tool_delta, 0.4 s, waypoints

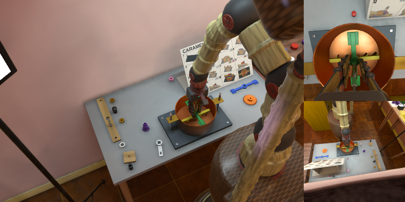R 141 1165 821, 0 100 0, 93 0 38, 27. Camera 2067, -5 79 61, 100 7 0

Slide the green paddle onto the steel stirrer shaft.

R499500507500500498495
